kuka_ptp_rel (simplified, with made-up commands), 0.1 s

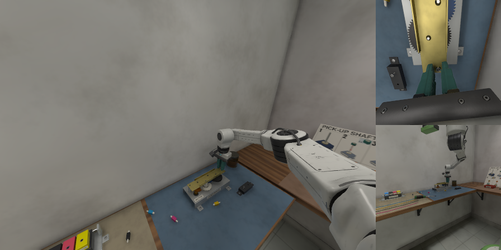R joints 83 83 -112 45 -79 70 -115, 669 -533 983, 0 0 -100, 97 -24 0, 17. Torso joints 571. Base. Camera 493 117 1531, 51 -78 -37, -84 -55 0

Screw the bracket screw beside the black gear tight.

PTP_REL {A1 0.00, A2 -0.13, A3 0.35, A4 -0.10, A5 -0.33, A6 0.15, A7 -11.25}
